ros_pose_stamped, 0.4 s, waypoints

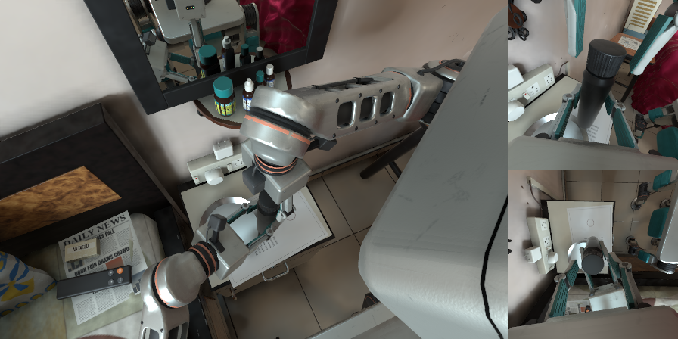R 509 83 264, 0 0 -100, -97 -22 0, 70. L 510 83 168, 31 -85 -43, -94 -34 0, 49. Camera 334 188 816, 40 -16 -90, -38 -92 0
right_pose: {position: {x: 0.5086, y: 0.0830, z: 0.2639}, orientation: {x: 0.783, y: -0.622, z: 0.002, w: 0.000}}
right_gripper: {position: 0.0699}
left_pose: {position: {x: 0.5095, y: 0.0832, z: 0.1685}, orientation: {x: 0.692, y: -0.484, z: 0.439, w: 0.307}}
left_gripper: {position: 0.0493}

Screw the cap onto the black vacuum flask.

right_pose: {position: {x: 0.5105, y: 0.0648, z: 0.3223}, orientation: {x: 0.780, y: -0.620, z: -0.029, w: -0.083}}
left_pose: {position: {x: 0.5132, y: 0.0889, z: 0.1687}, orientation: {x: 0.691, y: -0.485, z: 0.439, w: 0.307}}
left_gripper: {position: 0.0402}
